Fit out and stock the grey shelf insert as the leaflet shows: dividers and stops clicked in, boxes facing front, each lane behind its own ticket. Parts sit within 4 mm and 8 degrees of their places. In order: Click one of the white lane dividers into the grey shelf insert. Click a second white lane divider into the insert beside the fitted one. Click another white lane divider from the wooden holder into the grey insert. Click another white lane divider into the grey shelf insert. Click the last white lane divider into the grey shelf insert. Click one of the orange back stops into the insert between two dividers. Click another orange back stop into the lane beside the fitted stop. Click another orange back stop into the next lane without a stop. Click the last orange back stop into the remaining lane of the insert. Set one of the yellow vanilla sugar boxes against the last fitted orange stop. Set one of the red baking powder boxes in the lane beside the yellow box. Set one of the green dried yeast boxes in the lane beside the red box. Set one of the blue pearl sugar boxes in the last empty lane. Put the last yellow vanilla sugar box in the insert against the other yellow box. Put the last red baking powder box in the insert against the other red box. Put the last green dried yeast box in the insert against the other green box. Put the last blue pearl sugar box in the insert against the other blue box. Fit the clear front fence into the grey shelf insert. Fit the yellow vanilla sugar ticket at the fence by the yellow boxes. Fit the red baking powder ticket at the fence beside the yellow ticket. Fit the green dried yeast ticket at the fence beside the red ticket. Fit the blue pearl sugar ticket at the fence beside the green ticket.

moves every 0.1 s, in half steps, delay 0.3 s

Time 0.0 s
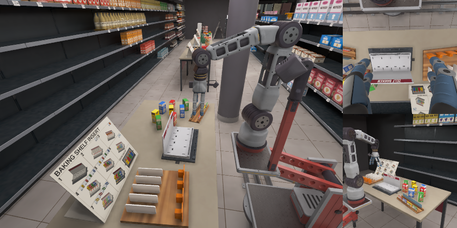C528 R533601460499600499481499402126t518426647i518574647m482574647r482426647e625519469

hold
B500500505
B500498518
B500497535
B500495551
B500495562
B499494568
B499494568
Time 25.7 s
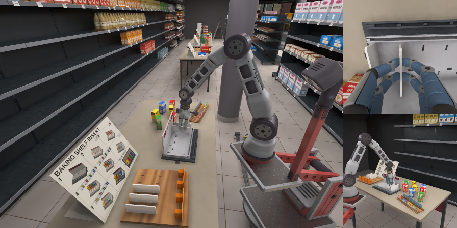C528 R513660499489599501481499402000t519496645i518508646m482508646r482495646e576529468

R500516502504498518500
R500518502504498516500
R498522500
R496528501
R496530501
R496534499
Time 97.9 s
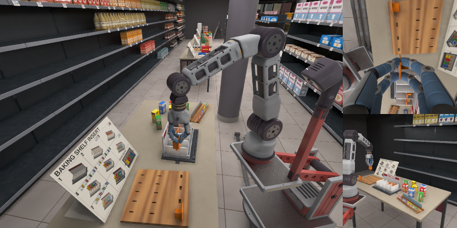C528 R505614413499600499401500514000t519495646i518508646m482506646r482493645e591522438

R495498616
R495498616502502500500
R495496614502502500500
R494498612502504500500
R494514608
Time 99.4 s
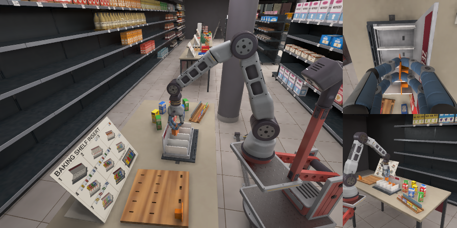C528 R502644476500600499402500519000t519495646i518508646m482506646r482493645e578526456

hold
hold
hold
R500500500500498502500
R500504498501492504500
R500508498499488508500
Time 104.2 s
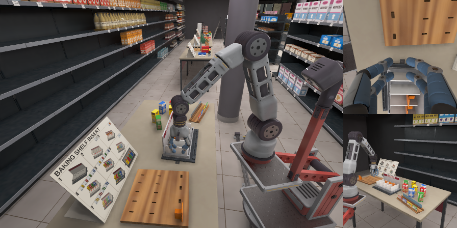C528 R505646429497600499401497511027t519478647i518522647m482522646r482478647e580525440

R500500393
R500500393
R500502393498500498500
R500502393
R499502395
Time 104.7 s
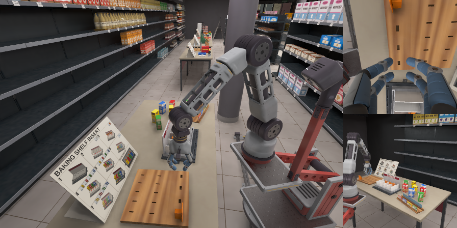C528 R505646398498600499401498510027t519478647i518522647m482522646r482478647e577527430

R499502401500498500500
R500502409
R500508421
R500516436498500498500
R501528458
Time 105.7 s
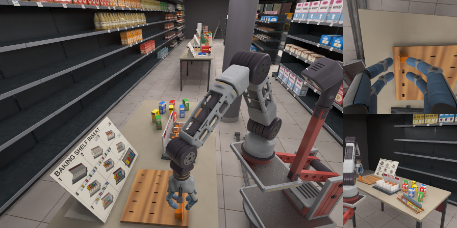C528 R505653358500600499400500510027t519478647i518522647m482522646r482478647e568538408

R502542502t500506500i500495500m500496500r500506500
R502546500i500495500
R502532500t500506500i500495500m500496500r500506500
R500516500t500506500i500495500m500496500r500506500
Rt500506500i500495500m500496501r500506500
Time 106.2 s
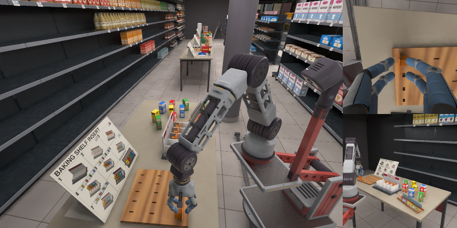C528 R506659358500600499400500510021t519482647i518519647m482520646r482481647e566540406

Rt500506500i500495500m500496501r500506500
Rt500506500i500495500m500495500r500506500
Rt500506500i500495500m500494500r500506500
Ri500494500m500494500r500505500
Rt500500499i500499499m500494499r500504499
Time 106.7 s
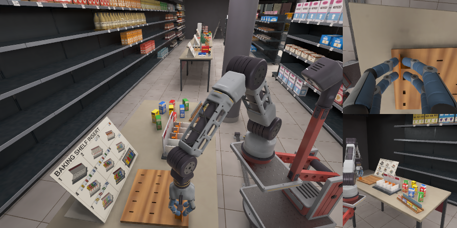C528 R506662358499600499400500509005t519491647i518512647m482514647r482490647e564541405

R500496500t500508496i500489495m500490495r500511495
R500478500t500521488i500472483m500473484r500528482
R500452500t500531480i500459471m500460471r500541468
R502426500t500533476i500456465m500457466r500544463
R502406502t500531478r500543465
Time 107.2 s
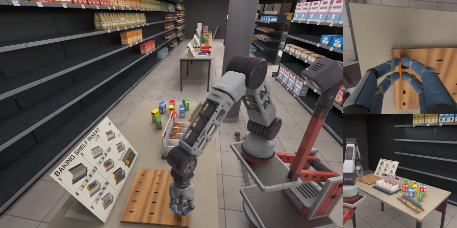C528 R506661358500600499400500509000t519494647i518510647m482509647r482494647e565541405

R504392503i500456466
R509388505
R515388508
R522390513
R535396522500502500500
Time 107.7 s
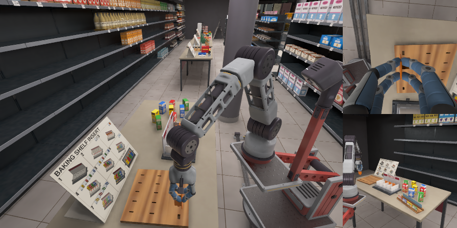C528 R507638358499600498400499509000t519496646i518509646m482508646r482495646e572534411

R548408530
R568438546502502500500
R582470558502502500500
R580494574
R566506588500502498500
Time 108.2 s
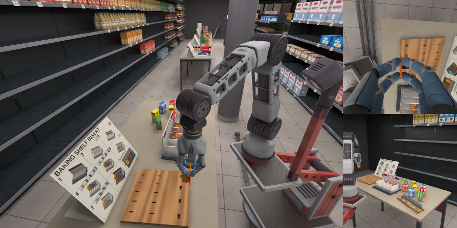C528 R516611364499600498401499510000t519496646i518509646m482508646r482495646e586526421

R547512601500504498500
R534512609
R521512612502502500500
R511512614502502500500
R500514613502502500500
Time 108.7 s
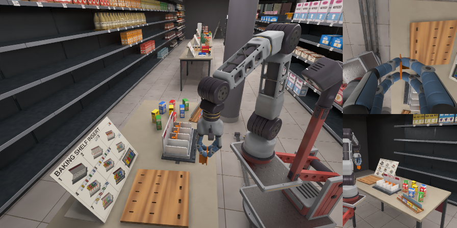C528 R532611384499600498401499512000t519496646i518509646m482508646r482495646e606519438

R495514614502502500500
R488514612502504500500
R482514611
R470514611502502500500
R461512608502502500500
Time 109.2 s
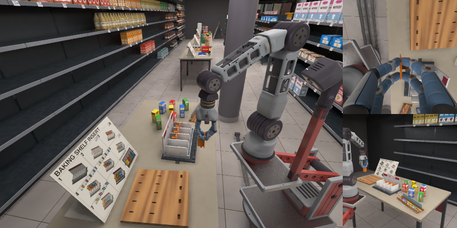C528 R535615417499600498401499515000t519496646i518509646m482508646r482495646e618518446

R446512600
R433512591502502500500
R415516576
R405522561502502502500
R409546544
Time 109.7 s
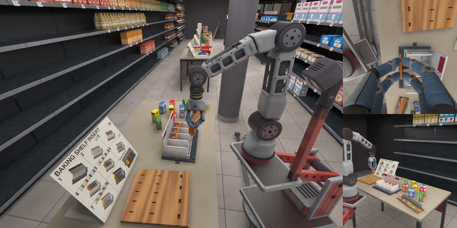C528 R525618444499600498401499517000t519496646i518509646m482508646r482495646e614518446

R424570534502502502500
R445588523
R464592515
R481588507
R490578503
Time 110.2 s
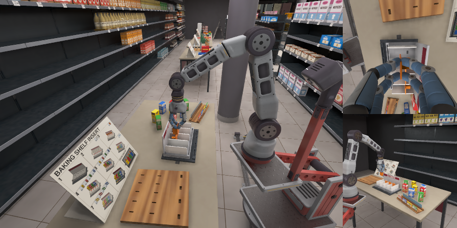C528 R503630458499600499402499519000t519496646i518509646m482508646r482495646e589522449

R494562503
R496550501
R500528500
R500510500
hold
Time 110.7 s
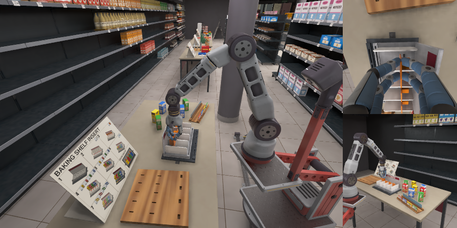C528 R499650460499600499402499519000t519496646i518509646m482508646r482495646e573528451

hold
hold
R500504498498498502500
R500508498499496504500
R500512498499496504500
R500512500t499530479i500455465r500542466
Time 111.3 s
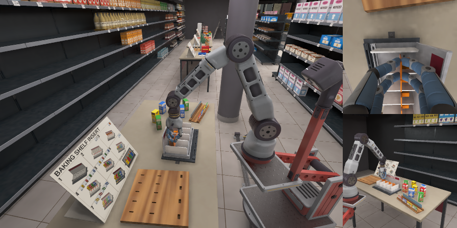C528 R499653460498600499402498519000t519496646i518509646m482508646r482495646e571529451

R500510500
R500510500
R500512500
R500512500
R500510500
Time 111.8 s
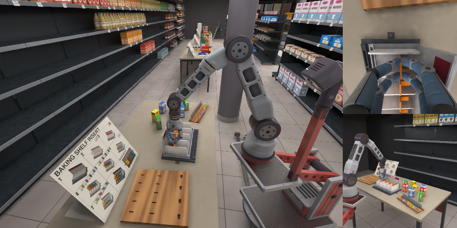C528 R499656459496600498401496517000t518496646i518509646m482508646r482495646e570529452

R500510500
R500512500
R500512498
R500514498
R500518500
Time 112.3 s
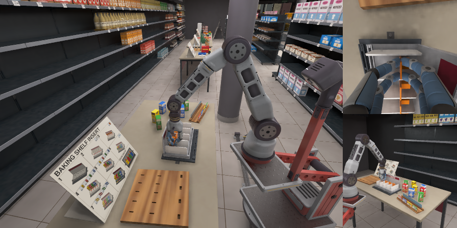C528 R499658459496600498401496517000t518496646i518509646m482508646r482495646e568530452

R500514500
R500508498t500531477i500456466r500542465
R500504498
R500498498
R500494500
R500490500
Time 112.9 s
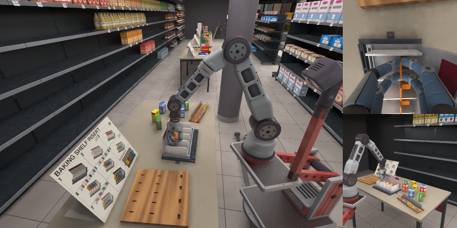C528 R499659459496600498401496517000t518496646i518509646m482508646r482495646e568530452

R500488498
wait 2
R500490498t500520488i500470482m500471483r500529482
R500492498t500504498i500494498m500494498r500506498
Rt500499500i500500501m500501500r500499500
R502494498i500500499
R506492497t500500499i500500499m500500499r500500499
R508488497t500500499i500500499r500500499
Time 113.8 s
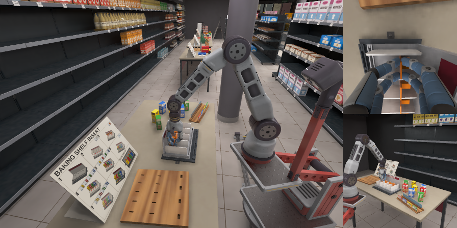C528 R499658459496600498401497517000t519496646i518510647m482509646r482495647e568530452

R510472499t500496500i500502499m500502499r500497500
R514458498500498500500t500491501i500505499m500505499r500491501
R531456494502494498500t500488501i500508498m500509499r500488501
R543468490502492498500t500487500i500511499m500512500r500486500
R547480490500492498500t500487500i500511500m500512500r500487500
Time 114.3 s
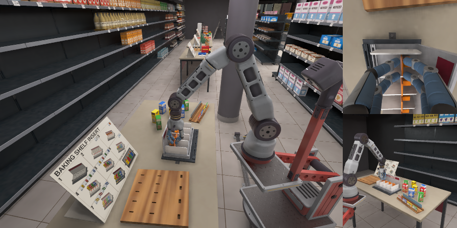C528 R501654459496600498401496516006t519492646i518515647m482514647r482492646e571529451

R541488493500494498500t500488500i500511501m500511500r500487500
R524496497t500488500i500511501m500511500r500488500
R508498499t500489500i500512500m500512500r500488500
Rt500492500i500508500m500508500r500491500
Ri500504500m500504500
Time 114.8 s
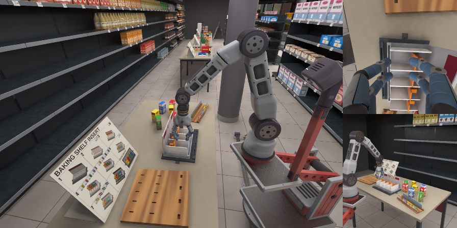C528 R511647457497600499401497511041t519472647i518529647m482530646r482473647e583524450

Ri500501500m500500501
Ri500499500m500499500 B498496501
B496490504
B493482507
B490475510
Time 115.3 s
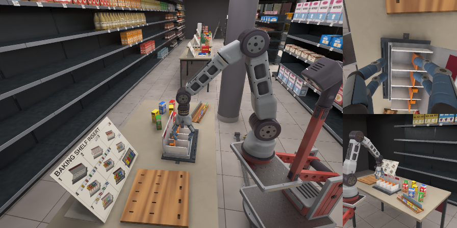C528 R511647457497600499401498511059t519463647i518538647m482538647r482463647e584523450

B488467513
B485460515
B481455517
B478450519
B476446522
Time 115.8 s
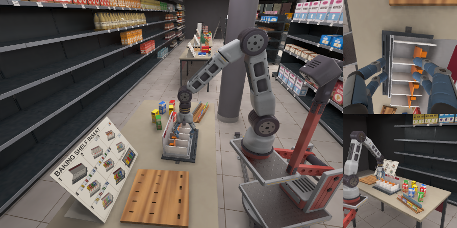C528 R513647463498600499400498508059t519463647i518538647m482537646r482463647e586523457

B474442523
B471439524
B468437525
B467436526
B465436526
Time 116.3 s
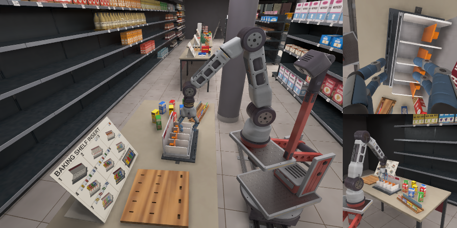C528 R521647480498600499400498500059t519463647i518538647m482537646r482463647e593523479

B464437526
B463438526
B463441525
B464444524
B465448523
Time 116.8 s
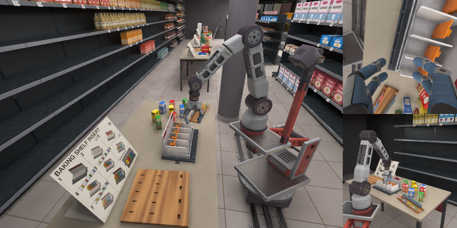C528 R531647501498600498401498490059t519463647i518538647m482537646r482463647e603523506

B466452521
B469457519
B472462517
B475468515
B479475512
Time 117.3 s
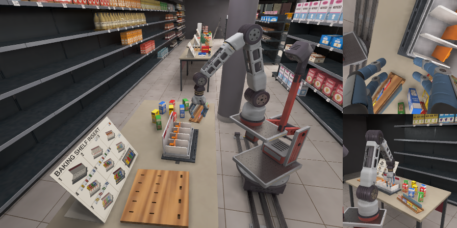C528 R541647520498600498402498482059t519463647i518538647m482537646r482463647e612523532

B485481509
B490487506
B494493503
hold
hold
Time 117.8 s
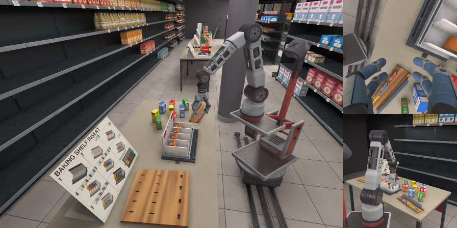C528 R547647530498600498403498477059t519463647i518538647m482537646r482463647e618523546

hold
hold
hold
R490488508
R475478519500502500500
R454482535500506500500
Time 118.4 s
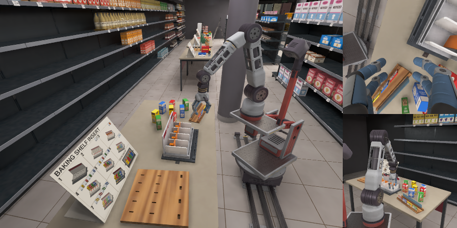C528 R548647531498600498403498477059t519463647i518538647m482537646r482463647e619523548

R434494549500508498500
R422502559500510498500
R417506562502512500500
R415506564502512500500
R414506565502512498500
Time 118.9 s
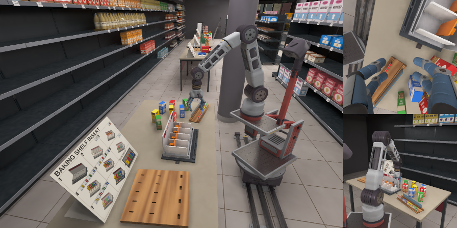C528 R537644539499600498402498481059t519463647i518538647m482537646r482463647e614525550

R414506565502512500500
R417506562502512500500
R422504559502510500500
R427506554502510500500
R437506548502508500500
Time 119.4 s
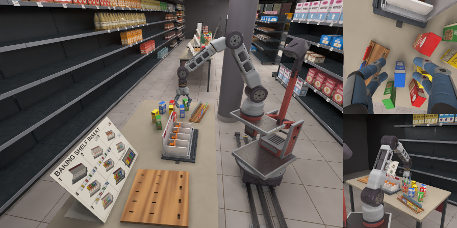C528 R514645556500600499400499492059t519463647i518538647m482537646r482463647e597533555

R446508542500506500500
R458512532500504500500
R469516522
R483512511502502502500
hold
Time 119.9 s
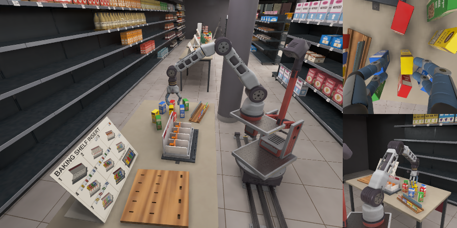C528 R498647568500600500400500499059t519463647i518538647m482537646r482463647e583543561

hold
R498524500t500502500i500498500m500498500r500502500
R496544499500498502500t500505500i500495500m500495500r500505500
R496546499i500495500
R498530500t500505500i500495500m500495500r500505500
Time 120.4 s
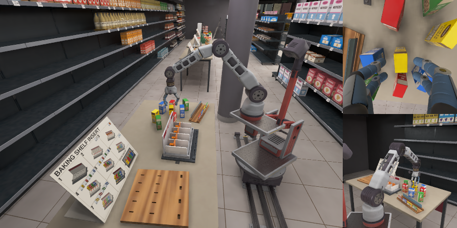C528 R494649571499600500400499500059t519463647i518537647m482537646r482463647e579546563

R500518500t500505500i500495500m500495500r500505500
Rt500505500i500495500m500495500r500505500
Rt500505500i500495500m500495500r500505500
Rt500505500i500495500m500495500r500506500
Rt500505500i500495500m500495500r500506500
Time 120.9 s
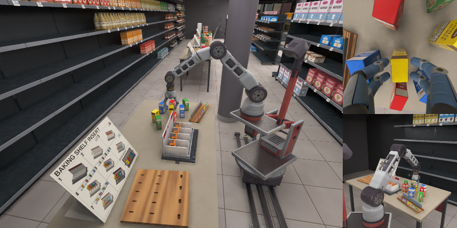C528 R493658571499600500400499500045t519470647i518531647m482531646r482469647e576549563

Rt500505500i500495500m500495500r500506500
Rt500502500i500495500m500495500r500506500
Rt500503499i500495499m500496499r500505499
Rt500508497i500488496m500488496r500512496
R500496500t500514495i500481493m500481493r500519492
R500474500t500514495i500479492m500480493r500521492
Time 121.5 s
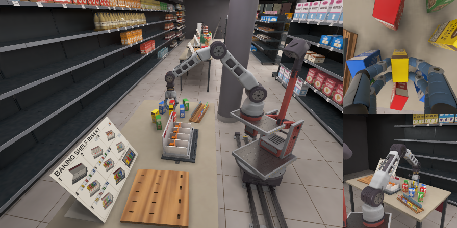C528 R493658571499600500400499500032t519476647i518524647m482524647r482477647e576549563

R498448500
R500424498i500480493r500519493
R504408493
R512398484498502500500
R518404471
R534430448500504500500
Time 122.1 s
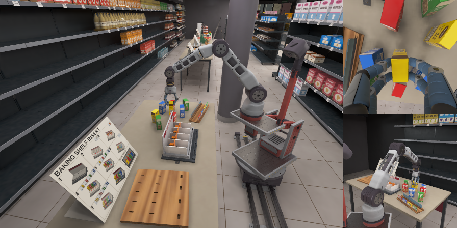C528 R494646571499600500400499500029t519478646i518523646m482523646r482478646e579546563

R545462424500504500500
R543486407500504500500
R534498399500506498500
R527504395500506498500
R523504394500506500500
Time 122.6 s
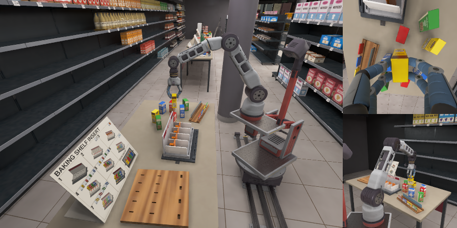C528 R502628558498600499400498502029t519478646i518523646m482523646r482478646e591537557

R517502393
R515504393498504500500
R515504393498506500500
R513504392498506500500
R511504392500506500500
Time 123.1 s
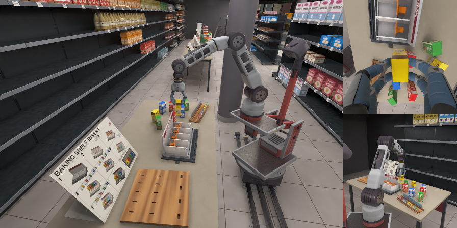C528 R508628530498600500400498507029t519478646i518523646m482523646r482478646e596534547

R511504392500506500500
R509502391500506500500
R507504391498506500500
R505504391
R500504394498504500500
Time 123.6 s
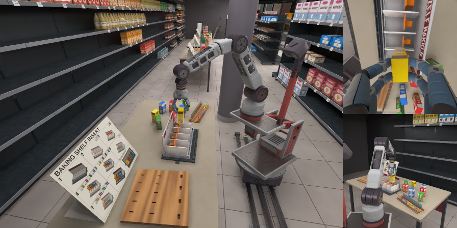C528 R511629501499600500401499513029t519478646i518523646m482523646r482478646e595536535

R495504401500504500500
R487504407500504502500
R482504421500504502500
R477506434
R478512450498502500500
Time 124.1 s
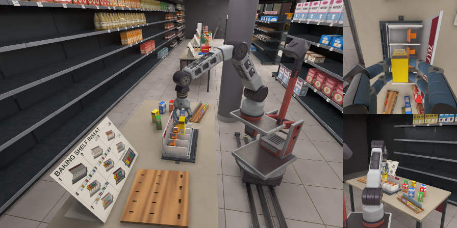C528 R512630473499600500401499517029t519478646i518523646m482523646r482478646e591543521

R483516464
R490512481
R497504493
hold
hold
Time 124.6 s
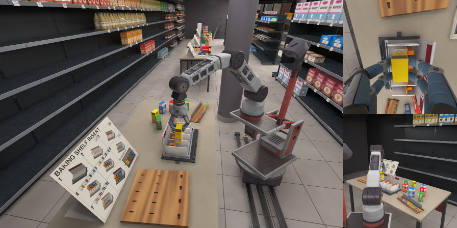C528 R507633459499600499402499519029t519478646i518523646m482523646r482478646e585554511

R500504498
R498506498
R498506498
R500504500
R496508499
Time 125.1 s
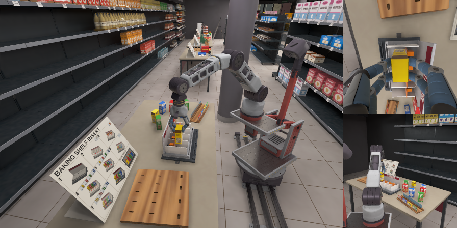C528 R507634458499600499402499519029t519478646i518523646m482523646r482478646e584555511

R492512500
R494520501
R498528502
R498538502
R498542500
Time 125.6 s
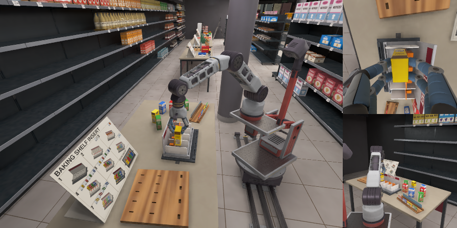C528 R505636458499600499402499519029t519478646i518523646m482523646r482478646e583556510

R500540500
R500536500
R500528500
R498518500
R500508500
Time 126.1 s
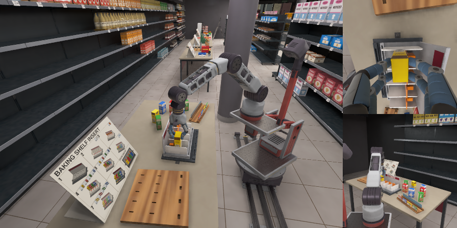C528 R505646458499600499402499519029t519478646i518523646m482523646r482478646e581558509

R500504500
hold
hold
Rt500506498i500490497m500490497r500510497
Rt500501500i500499500m500499500r500501500
Rt500499500i500501500m500501500r500499500
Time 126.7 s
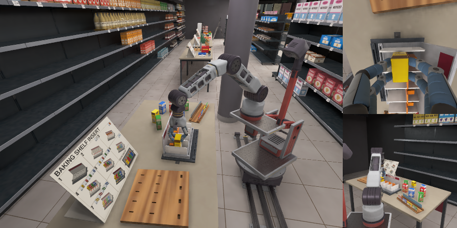C528 R505650458499600499402499519029t519478646i518523646m482523646r482478646e580560509

hold
R500498500t500499500i500500499m500501500r500500499
R500492500502502500500i500501500r500499500
R500472500t500495500i500504500m500504500r500495500
R501450504500500500500t500490500i500508500m500508500r500490500
R508430520t500488500i500510500m500511500r500488500
R518426541500502500500i500509500
R526446569500504500500
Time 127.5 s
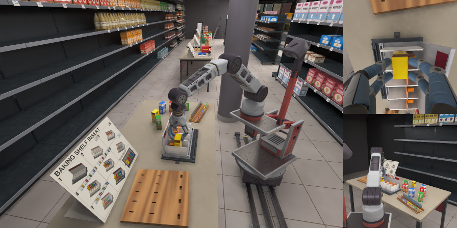C528 R505646458499600500402499520038t519473647i518527647m482528647r482473647e581559509

R531476593500506498500
R524494605500506498500
R513500609500506498500
R503502609500506498500
R497500610502506498500
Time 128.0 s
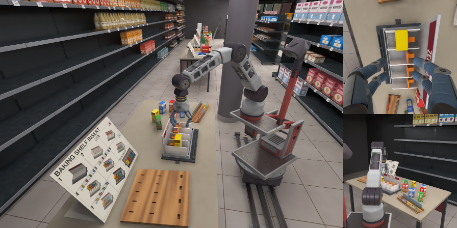C528 R511633475499600499403499523058t519463647i518537647m482537647r482463647e589546519

R491500610502506500500
R487502610500506500500
R485500609500506498500
R481500608502508498500
R473500607502508500500
